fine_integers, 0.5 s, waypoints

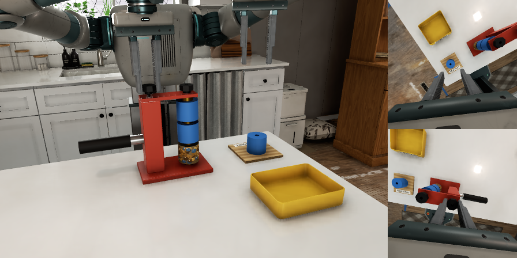R 569 -61 230, 1 0 -100, 15 -99 0, 33. L 540 223 277, 0 0 -100, -29 -96 0, 52. Base. Camera 1287 -101 388, -92 19 -35, 21 98 -2
56948,-6113,23037,31321,2323,98,3260,53999,22341,27699,31077,-4559,77,5196,0,0,0

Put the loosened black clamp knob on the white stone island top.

56844,-6311,25694,31336,1443,-51,2277,54294,19607,27494,31078,-4560,80,5197,4,-9,-1
